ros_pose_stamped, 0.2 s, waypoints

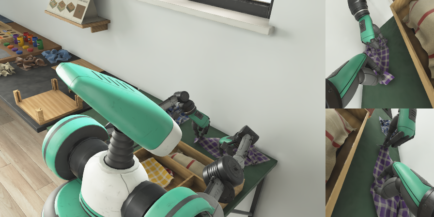R 693 42 15, 8 -2 -100, 31 95 0, 8, tips 15 30 124, 16 64 124, 6 43 68, -10 40 61, -21 40 55. L 692 191 50, 16 4 -99, -31 95 -1, 0, tips 15 -38 126, 16 -52 126, 6 -45 63, -10 -43 56, -22 -42 51. Base. Camera -265 -458 888, 62 59 -52, 70 -71 5
right_pose: {position: {x: 0.6925, y: 0.0420, z: 0.0148}, orientation: {x: 0.156, y: 0.987, z: -0.005, w: 0.039}}
right_gripper: {position: 0.0085}
right_thumb: {thumb_x: 0.0154, thumb_y: 0.0302, thumb_z: 0.1237}
right_index: {index_x: 0.0157, index_y: 0.0642, index_z: 0.1244}
right_middle: {middle_x: 0.0063, middle_y: 0.0433, middle_z: 0.0685}
right_ring: {ring_x: -0.0096, ring_y: 0.0400, ring_z: 0.0609}
right_little: {little_x: -0.0211, little_y: 0.0398, little_z: 0.0552}
left_pose: {position: {x: 0.6921, y: 0.1907, z: 0.0502}, orientation: {x: -0.159, y: 0.984, z: 0.009, w: 0.084}}
left_gripper: {position: 0.0000}
left_thumb: {thumb_x: 0.0151, thumb_y: -0.0382, thumb_z: 0.1256}
left_index: {index_x: 0.0165, index_y: -0.0519, index_z: 0.1257}
left_middle: {middle_x: 0.0061, middle_y: -0.0448, middle_z: 0.0631}
left_ring: {ring_x: -0.0102, ring_y: -0.0431, ring_z: 0.0560}
left_little: {little_x: -0.0220, little_y: -0.0419, little_z: 0.0509}
base: {forward: 0.0000, left: 0.0000, turn_left: 0.000}

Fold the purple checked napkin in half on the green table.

right_pose: {position: {x: 0.6919, y: 0.0422, z: 0.0123}, orientation: {x: 0.156, y: 0.987, z: -0.005, w: 0.039}}
right_gripper: {position: 0.0000}
right_thumb: {thumb_x: 0.0164, thumb_y: 0.0442, thumb_z: 0.1197}
right_index: {index_x: 0.0177, index_y: 0.0512, index_z: 0.1204}
right_middle: {middle_x: 0.0063, middle_y: 0.0443, middle_z: 0.0665}
right_ring: {ring_x: -0.0096, ring_y: 0.0410, ring_z: 0.0589}
right_little: {little_x: -0.0212, little_y: 0.0408, little_z: 0.0532}
left_pose: {position: {x: 0.6921, y: 0.1906, z: 0.0504}, orientation: {x: -0.159, y: 0.984, z: 0.009, w: 0.084}}
left_gripper: {position: 0.0004}
left_thumb: {thumb_x: 0.0170, thumb_y: -0.0591, thumb_z: 0.1178}
left_index: {index_x: 0.0203, index_y: -0.0336, index_z: 0.1180}
left_middle: {middle_x: 0.0061, middle_y: -0.0449, middle_z: 0.0631}
left_ring: {ring_x: -0.0106, ring_y: -0.0426, ring_z: 0.0556}
left_little: {little_x: -0.0213, little_y: -0.0410, little_z: 0.0516}
base: {forward: 0.0000, left: -0.0002, turn_left: 0.000}
